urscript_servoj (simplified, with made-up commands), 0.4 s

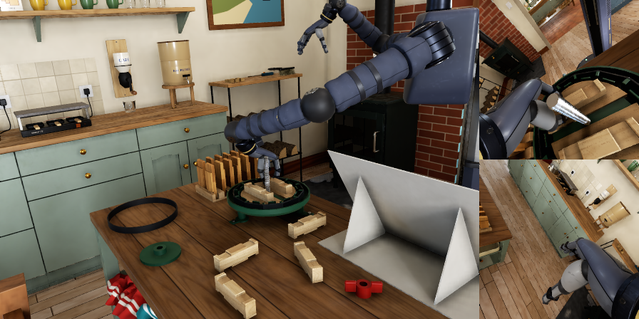R joints 80 57 -43 108 -111 102 -141, 531 -302 489, 0 0 -100, 100 0 0, 96, tips 15 -12 123, 21 106 124, 4 106 125, -13 107 122, -28 104 102. L joints 62 33 -77 48 109 -89 -110, 534 255 85, -9 3 -100, 50 87 -2, 20, tips 15 -29 124, 24 -64 126, 7 -64 125, -10 -43 56, -22 -42 51. Torso joints 787. Base. Camera 62 1389 560, 44 -85 -30, -90 -44 -7
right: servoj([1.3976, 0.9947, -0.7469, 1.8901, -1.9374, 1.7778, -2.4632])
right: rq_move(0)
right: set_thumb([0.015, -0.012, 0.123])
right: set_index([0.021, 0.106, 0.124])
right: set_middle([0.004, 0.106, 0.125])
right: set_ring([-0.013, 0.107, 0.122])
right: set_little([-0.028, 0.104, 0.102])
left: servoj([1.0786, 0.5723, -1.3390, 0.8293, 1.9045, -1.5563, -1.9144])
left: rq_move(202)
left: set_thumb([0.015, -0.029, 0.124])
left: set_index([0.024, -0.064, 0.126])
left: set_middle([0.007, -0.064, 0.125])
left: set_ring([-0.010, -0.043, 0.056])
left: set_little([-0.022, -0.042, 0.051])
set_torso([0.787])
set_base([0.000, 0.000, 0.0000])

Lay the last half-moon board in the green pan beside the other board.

left: servoj([1.0745, 0.5632, -1.3386, 0.8061, 1.9001, -1.5572, -1.9298])
left: rq_move(242)
left: set_thumb([0.018, -0.060, 0.111])
left: set_index([0.022, -0.046, 0.119])
left: set_middle([0.005, -0.050, 0.119])
left: set_ring([-0.011, -0.043, 0.056])
left: set_little([-0.021, -0.042, 0.051])
set_base([0.000, 0.000, -0.0001])
